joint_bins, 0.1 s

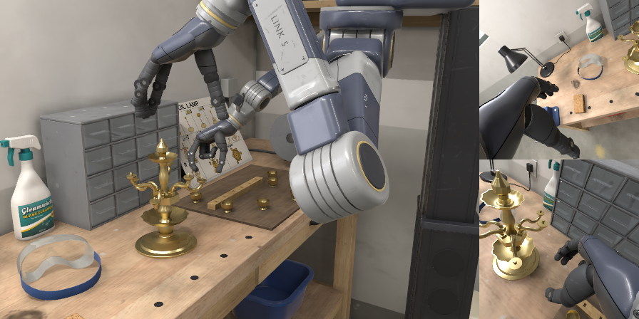R joints 57 82 -119 108 38 -29 84, 472 -120 167, -3 40 -91, 100 9 0, 51, tips 15 14 125, 24 80 125, 6 80 125, -10 40 66, -22 39 60. L joints -92 -66 147 123 81 -115 15, 322 373 413, 0 0 -100, -100 0 0, 96, tips 15 12 123, 21 -106 124, 4 -106 125, -13 -107 122, -28 -104 102. Torso joints 760. Base. Camera 47 1016 536, 27 -92 -28, -96 -28 0

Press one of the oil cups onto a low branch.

126 132 118 125 125 134 115 135 128 128 128 128 128 128 128 128 128 128 128 128 128 128 128 128 128 128 128 128 128 128 255 128 128 128 128 128 128 128 128 128 128 128 128 128 128 128 128 128 128 128
